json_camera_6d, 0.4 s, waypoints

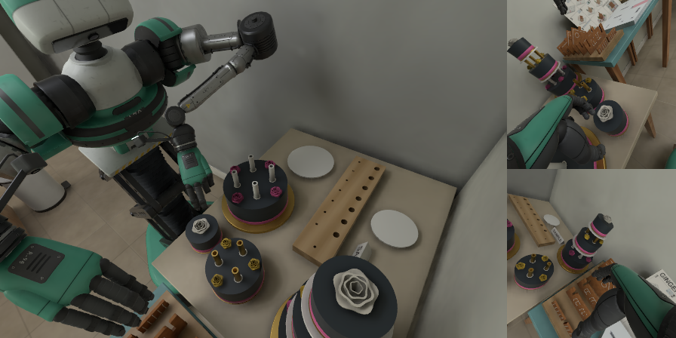R -211 179 369, 12 70 71, 96 9 -25, 96, tips 15 -12 123, 21 106 124, 4 106 125, -13 107 122, -28 104 102. L -159 76 707, 8 71 70, -38 -62 68, 57, tips 15 -11 124, 24 -83 125, 6 -82 125, -10 -41 64, -22 -40 57. Base. Camera 678, -11 -69 -71
{"right": {"position": [-0.211, 0.179, 0.369], "rotation": [0.240, -0.712, 0.660, 0.964, 0.094, -0.249], "gripper": 0.096, "thumb": [0.015, -0.012, 0.123], "index": [0.021, 0.106, 0.124], "middle": [0.004, 0.106, 0.125], "ring": [-0.013, 0.107, 0.122], "little": [-0.028, 0.104, 0.102]}, "left": {"position": [-0.159, 0.076, 0.707], "rotation": [-0.920, 0.324, -0.222, -0.384, -0.624, 0.680], "gripper": 0.057, "thumb": [0.015, -0.011, 0.124], "index": [0.024, -0.083, 0.125], "middle": [0.006, -0.082, 0.125], "ring": [-0.010, -0.041, 0.064], "little": [-0.022, -0.040, 0.057]}, "base": [0.000, 0.000, 0.000]}

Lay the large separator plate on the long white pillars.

{"right": {"position": [-0.211, 0.179, 0.369], "rotation": [0.240, -0.712, 0.660, 0.964, 0.094, -0.249], "gripper": 0.096, "thumb": [0.015, -0.012, 0.123], "index": [0.021, 0.106, 0.124], "middle": [0.004, 0.106, 0.125], "ring": [-0.013, 0.107, 0.122], "little": [-0.028, 0.104, 0.102]}, "left": {"position": [-0.160, 0.056, 0.714], "rotation": [-0.919, 0.325, -0.221, -0.385, -0.627, 0.678], "gripper": 0.057, "thumb": [0.015, -0.011, 0.124], "index": [0.024, -0.083, 0.125], "middle": [0.007, -0.082, 0.125], "ring": [-0.010, -0.040, 0.066], "little": [-0.021, -0.040, 0.058]}, "base": [0.000, 0.000, 0.000]}
